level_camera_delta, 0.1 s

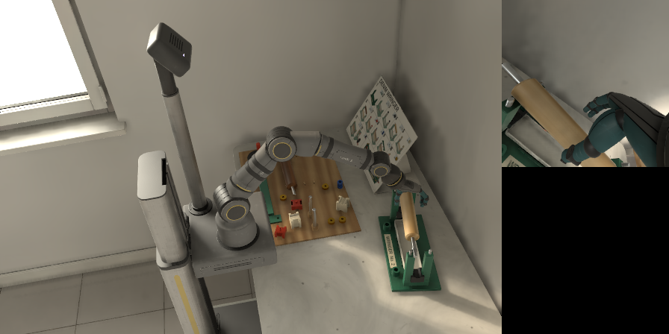R 375 1321 1202, 0 100 0, 100 0 -9, 68, tips 13 -1 105, 18 79 105, 3 79 105. Base. Camera 2283, -8 67 73, 99 12 0

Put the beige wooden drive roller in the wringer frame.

R500515500501501500493t500505500i500494500m500495500 B500500500
